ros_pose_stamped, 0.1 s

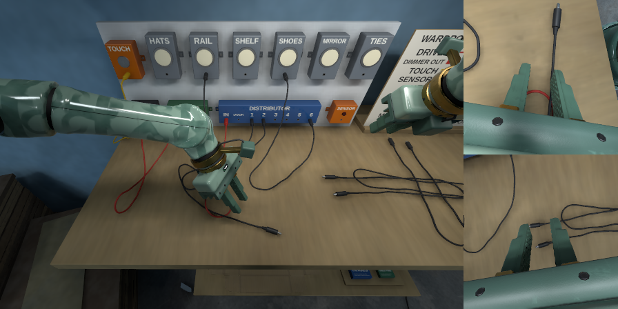R 502 -314 204, 52 1 -85, 0 -100 -1, 24. L 421 -15 50, -21 -45 -87, -90 43 -1, 26. Base. Head 0 45. Camera 158 0 468, 71 0 -71, 0 -100 0
right_pose: {position: {x: 0.5023, y: -0.3138, z: 0.2039}, orientation: {x: -0.962, y: 0.004, z: -0.273, w: 0.006}}
right_gripper: {position: 0.0242}
left_pose: {position: {x: 0.4207, y: -0.0155, z: 0.0503}, orientation: {x: 0.515, y: -0.818, z: 0.138, w: 0.214}}
left_gripper: {position: 0.0263}
base: {forward: 0.0000, left: 0.0000, turn_left: 0.000}
head: {pan: 0.002, tilt: 0.786}

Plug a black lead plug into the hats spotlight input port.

right_pose: {position: {x: 0.5023, y: -0.3137, z: 0.2040}, orientation: {x: -0.962, y: 0.004, z: -0.273, w: 0.006}}
left_pose: {position: {x: 0.4202, y: -0.0156, z: 0.0559}, orientation: {x: 0.515, y: -0.818, z: 0.138, w: 0.214}}
left_gripper: {position: 0.0463}
base: {forward: 0.0001, left: 0.0000, turn_left: 0.000}
